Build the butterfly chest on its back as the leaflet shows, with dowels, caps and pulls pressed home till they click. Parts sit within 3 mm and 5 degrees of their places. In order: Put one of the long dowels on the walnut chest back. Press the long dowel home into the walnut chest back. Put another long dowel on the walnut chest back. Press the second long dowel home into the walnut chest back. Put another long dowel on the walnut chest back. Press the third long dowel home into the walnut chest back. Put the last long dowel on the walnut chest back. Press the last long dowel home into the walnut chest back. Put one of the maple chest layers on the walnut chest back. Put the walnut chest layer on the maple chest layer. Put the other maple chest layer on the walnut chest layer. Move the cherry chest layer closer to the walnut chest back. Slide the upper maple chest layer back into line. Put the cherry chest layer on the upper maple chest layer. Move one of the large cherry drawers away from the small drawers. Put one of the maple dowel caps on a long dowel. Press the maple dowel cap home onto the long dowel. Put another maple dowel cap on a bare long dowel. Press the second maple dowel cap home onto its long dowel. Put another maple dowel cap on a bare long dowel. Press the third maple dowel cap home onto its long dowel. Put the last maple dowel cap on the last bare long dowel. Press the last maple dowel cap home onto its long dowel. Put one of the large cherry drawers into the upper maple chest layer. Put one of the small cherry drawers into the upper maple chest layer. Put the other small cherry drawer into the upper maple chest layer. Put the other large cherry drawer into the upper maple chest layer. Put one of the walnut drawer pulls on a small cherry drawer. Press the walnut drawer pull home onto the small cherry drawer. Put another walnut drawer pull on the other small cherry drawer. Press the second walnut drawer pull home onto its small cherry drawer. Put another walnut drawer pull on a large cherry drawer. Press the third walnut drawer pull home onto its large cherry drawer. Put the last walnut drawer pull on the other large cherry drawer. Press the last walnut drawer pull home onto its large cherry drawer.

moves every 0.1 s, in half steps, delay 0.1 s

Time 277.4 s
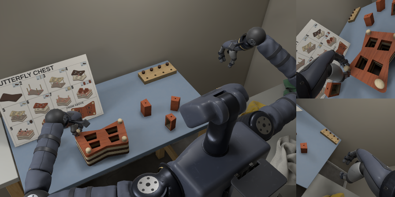C545 R588727535500600500450500586032t515523624i523570626m506571625r490540566l478539560e660719479 L426764462500600501484501401012t515467624i524440625m507439625r490457556l478458551e419725360

L500514500
hold
hold
hold
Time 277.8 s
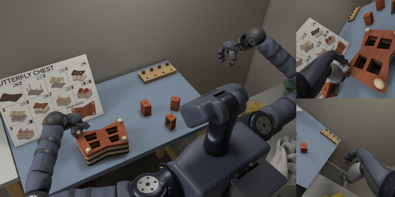C545 R588727535500600500450500587032t515523624i523570626m506571625r490540566l478539560e660719479 L426767462501600501484501401012t515467624i524440625m507439625r490457556l478458551e419725359

hold
hold
L502502500t501495499i499503499m500502499
Lt500501500i500501500m500501500
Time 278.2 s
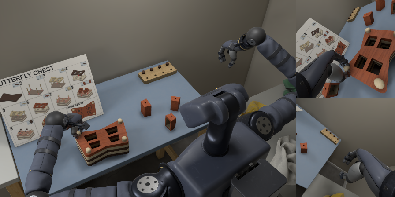C545 R588727535500600500450500587032t515523624i523570626m506571625r490540566l478539560e660719479 L426766462501600501484501401013t515467624i524440625m507439625r490457556l478458551e419726359

Lt500502500i500498500m500499500
L500496500t500503500i500497500m500497500
L500484500498500500500t500503500i500496500m500496500
L500472500t500507500i500492500m500492500r500501502l500501502
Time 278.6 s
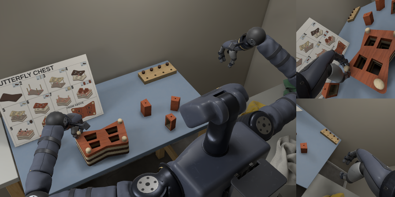C545 R588727535500600500450500587032t515523624i523570626m506571625r490540566l478539560e660719479 L427766462501600501484501401018t515470624i524437625m507437625r490457556l478458551e419725360

L501470508r500503503l500501504
L503476516r500502506l500501503
L502486526r500501504l501501505
L503498532498500502500l501501504
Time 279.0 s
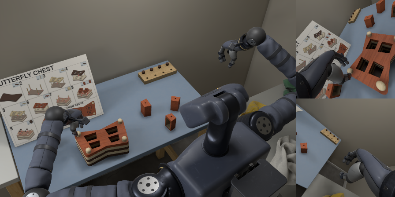C545 R588727535500600500450500586032t515523624i523570626m506571625r490540566l478539560e660719479 L427760465500600500484500401031t515476624i524430625m507430625r490460560l478460555e419724363

L502508526r500500502l501501504
L502514514500500500500r500500502l500500502
L501516504r500500502
L500518500t500501500r500500502
